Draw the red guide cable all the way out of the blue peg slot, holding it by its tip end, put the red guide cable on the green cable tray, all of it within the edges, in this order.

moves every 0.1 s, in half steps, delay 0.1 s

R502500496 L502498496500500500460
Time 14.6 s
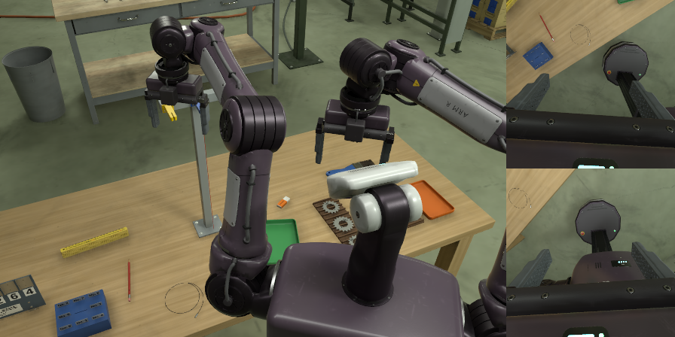C540 R547643422500600500597500476110e608604373 L458648463500600500597500475110e500604400

L485502502497500502460
L458506511490502506460
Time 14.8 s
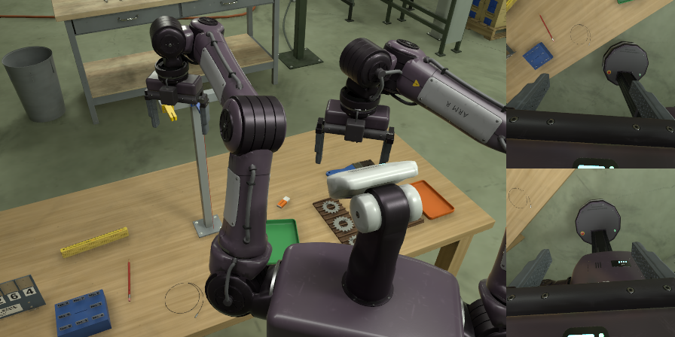C540 R547643422500600500597500476110e608604373 L458648463500600500597500475110e500604400

L430510518481504511500
L410510521472504516460
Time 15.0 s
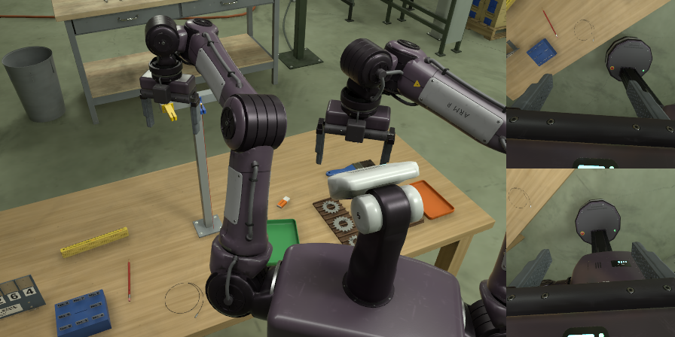C540 R547643422500600500597500476110e608604373 L451649465497600494597501474094e500605404

L399506513463504524460
L397496503453506530460
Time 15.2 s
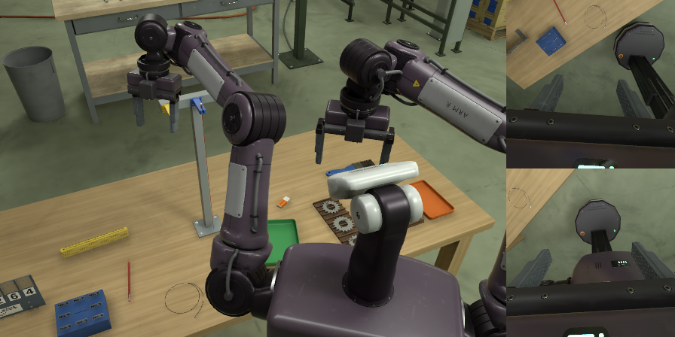C540 R547643422500600500597500476110e608604374 L441650467490598482596504472066e501610414

L410480493446506534468
L429468486444504535500
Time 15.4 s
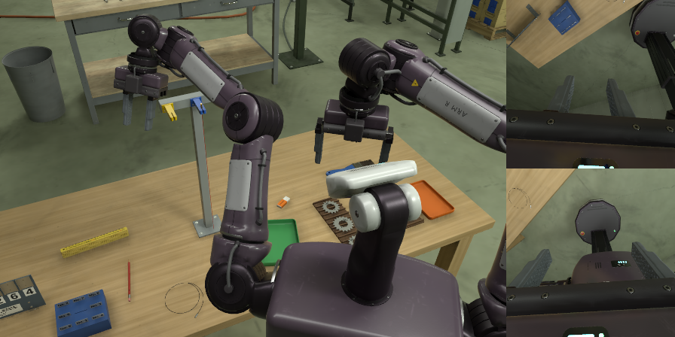C540 R547643422500600500597500476110e608604373 L429650468479591464595510469037e500618425

R503498494 L450458483442502536500
L468452484442502536500
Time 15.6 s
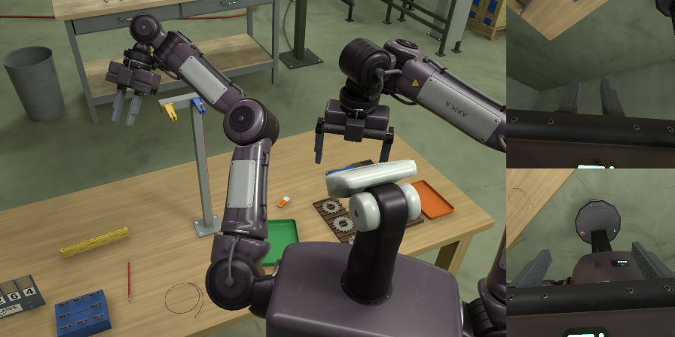C540 R547643422500600500597500475110e608604373 L422646467467577446593515465026e499628435

L481448488441500537500
L490446492441498537500
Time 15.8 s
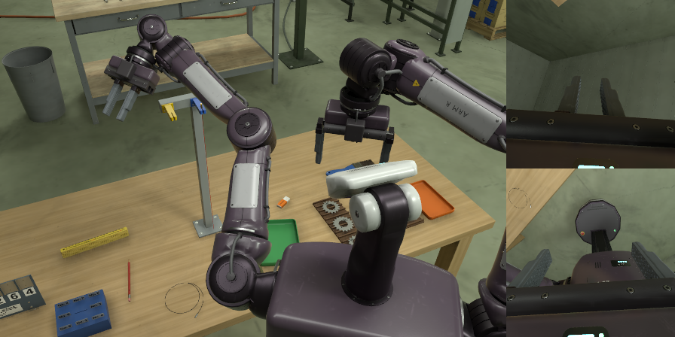C540 R547643422500600500597500475110e608604373 L419641466458559431590519461026e499638441

L498444497441496535500
L506442499441494535500
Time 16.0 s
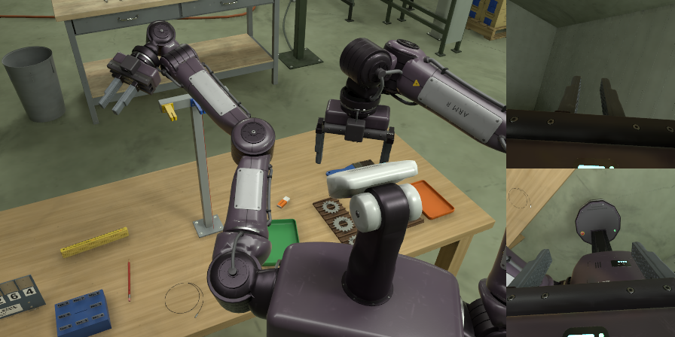C540 R547643422500600500597500475110e608604373 L418635465452536420588522457026e499647446

L511442503440492536500
L515444505440490536500
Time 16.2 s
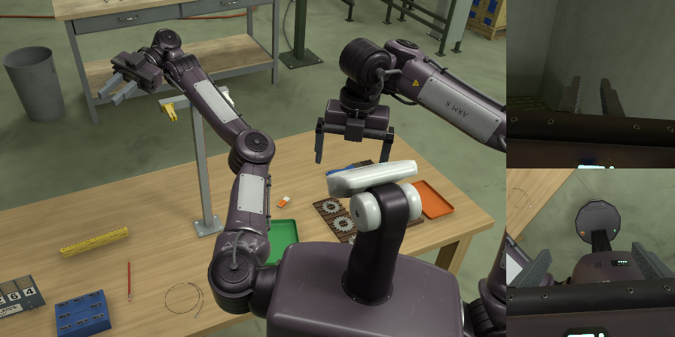C540 R547643422500600500597500475110e608604373 L419629466451511413586524454026e498657449

L514446508440490533500
L514448512440490533500
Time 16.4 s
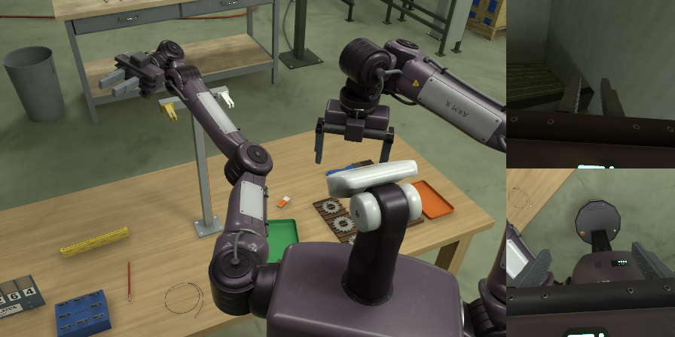C540 R547643422500600500597500476110e608604373 L420623467455485412584524452026e496667451

L513448518439488531500
L513452522438486529500
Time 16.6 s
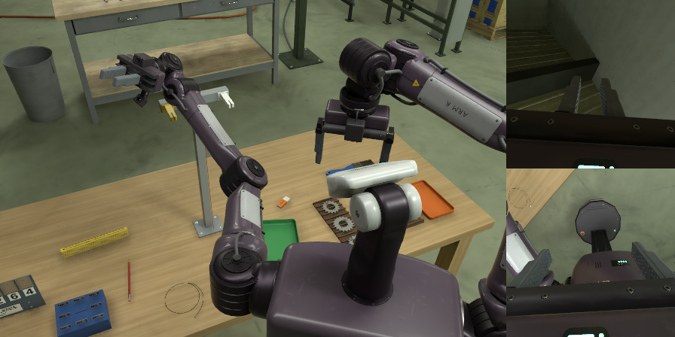C540 R547643422500600500597500475110e608604373 L421617470461460417583523450026e493677451

L516454528438486529500
L519458533438486529500
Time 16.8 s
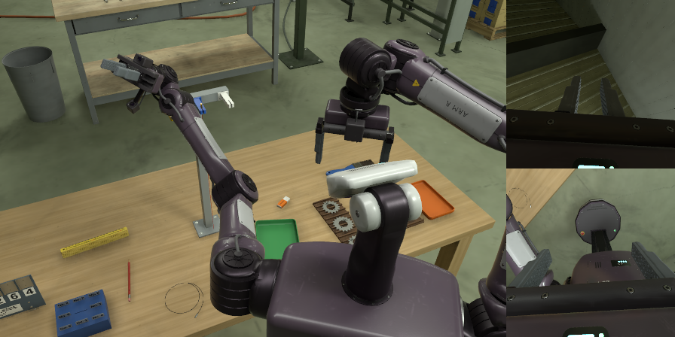C540 R547643422500600500597500475110e608604373 L423613473471438427584521450026e488688450

L523462540439486527500
L530466547439484527500
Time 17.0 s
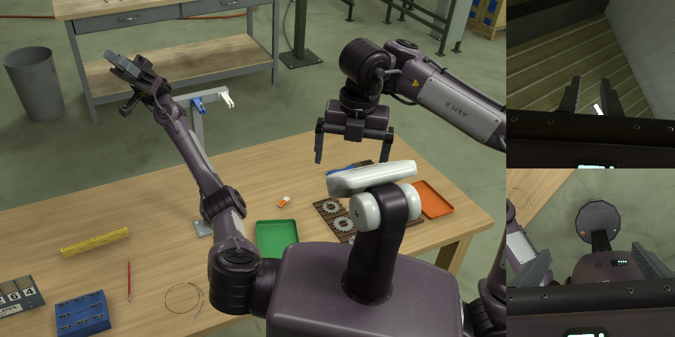C540 R547643422500600500597500475110e608604373 L425608477482421442584518449026e481697447

L542474554440484528500
L550482561438486529500
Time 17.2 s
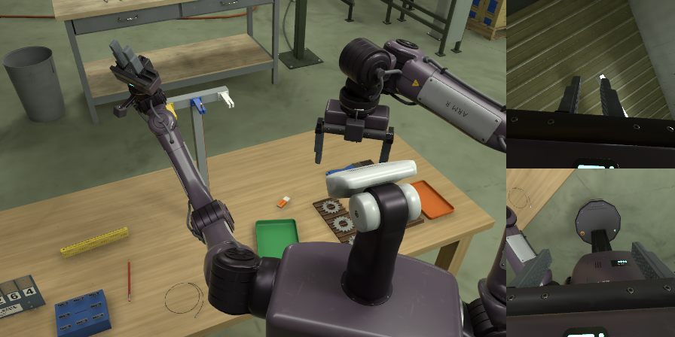C540 R547643422500600500597500475110e608604373 L427606482491411456585516450026e474705442

L560494569437488528500e423542441
L570504575437488528500
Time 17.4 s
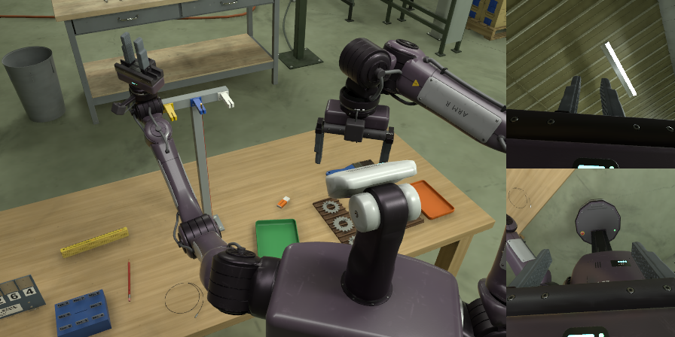C540 R547643422500600500597500476110e608604373 L433604491506402483587513452026e466711437

L575518579437492528500
L576530581439494527500
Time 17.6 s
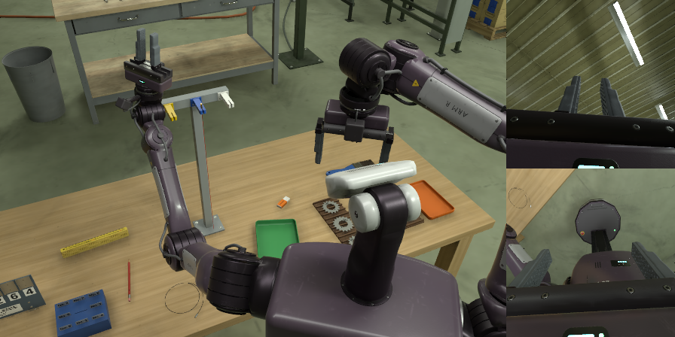C540 R547643422500600500597500475110e608604373 L441605500516402507587511452026e458714430

L567544579438492525500
L555554574437490523500
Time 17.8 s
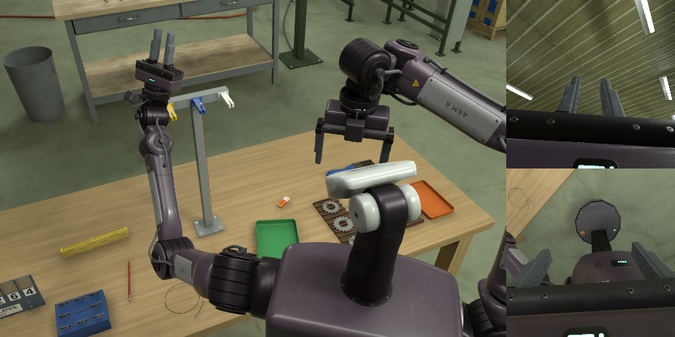C540 R547643422500600500597500475110e608604373 L449609509525408530588508452026e451716424

L538562564435488520500
L518570554437484519500
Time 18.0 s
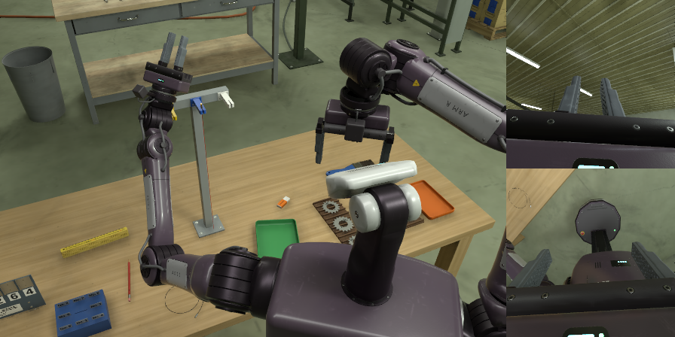C540 R547643422500600500597500475110e608604373 L455616518531421552589504454026e446715419

L505578539437482519500
L497588523437480516500
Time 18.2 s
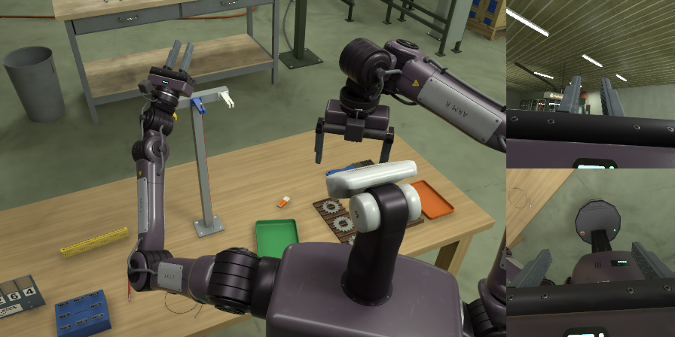C540 R547643422500600500597500475110e608604373 L456625524531438572592500460026e440714413

L497598502437480516500
L502608485438484518500
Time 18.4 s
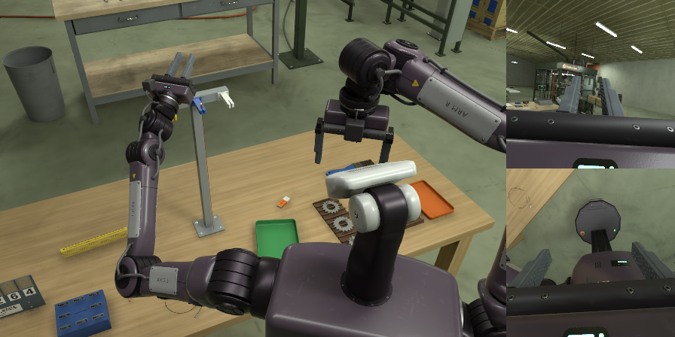C540 R547643422500600500597500475110e608604373 L455636526528459587595497468026e435712407

L512606470444490519500
L520600460450494518500
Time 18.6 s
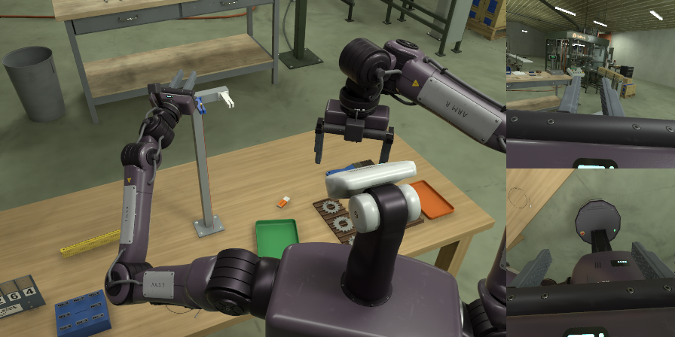C540 R547643422500600500597500475110e608604373 L455648524525481595596497473026e431710402

L523580461460498515500
L520556467474500511500
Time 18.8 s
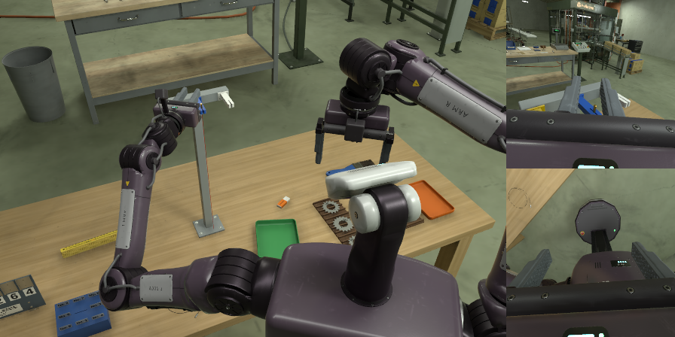C540 R547643422500600500597500475110e608604373 L458659519524500597597498476026e429709398

L513532478485500506500
hold
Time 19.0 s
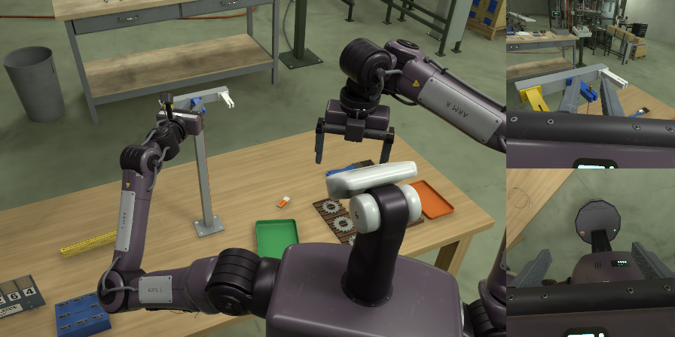C540 R547643422500600500597500475110e608604373 L460664516524508597597500476026e429709396

hold
hold
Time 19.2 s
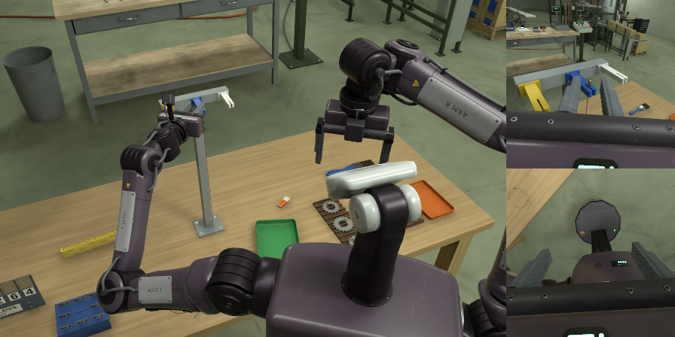C540 R547643422500600500597500475110e608604373 L460665516524510597597500476026e429709396

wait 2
L505494492
hold
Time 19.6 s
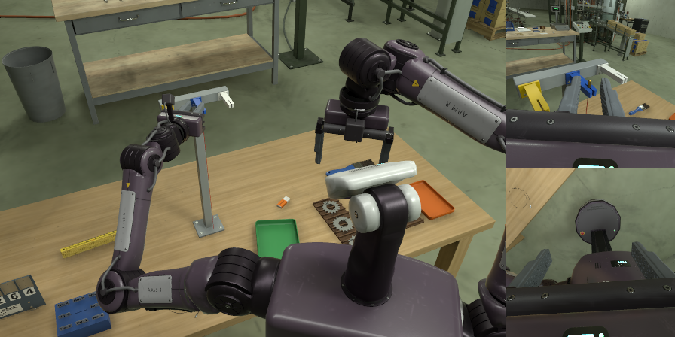C540 R547643422500600500597500476110e608604373 L460665516524510597597500476026e428709396

L504496495
hold
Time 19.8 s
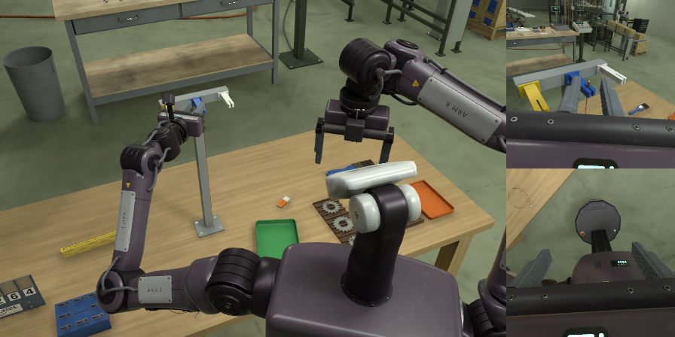C540 R547643422500600500597500476110e608604373 L460665516524510597597500476026e428709396

hold
L505506513
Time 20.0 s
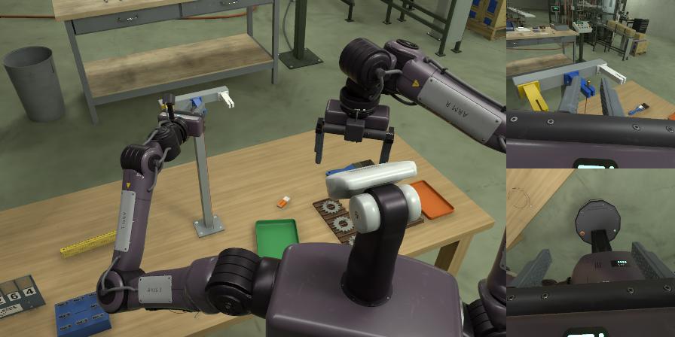C540 R547643422500600500597500475110e608604373 L460665516524510597597500476026e428709396

L508514530
L510518536498502501500e492476510
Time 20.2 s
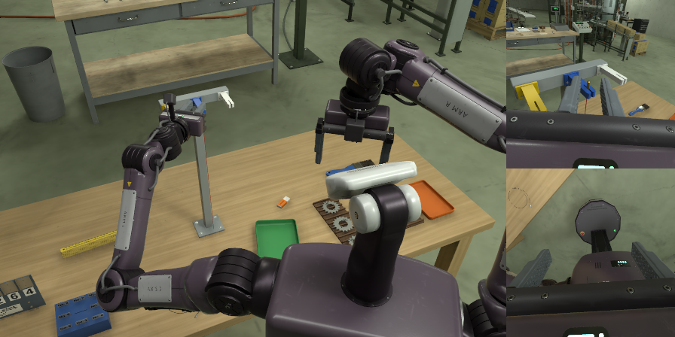C540 R547643422500600500597500475110e608604373 L461666518524510597597500476026e428708397

L510516536e492476510
L508512530e494480510
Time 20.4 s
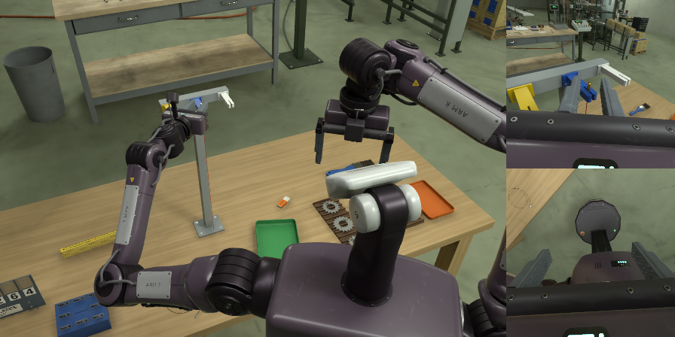C540 R547643422500600500597500475110e608604373 L462668523525511596597500475026e428706398

L507508519
L504502507
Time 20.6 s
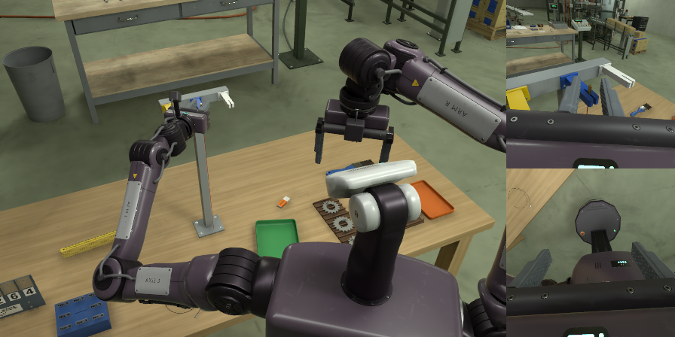C540 R547643422500600500597500476110e608604373 L462669526525511596597500475026e427704399

hold
hold
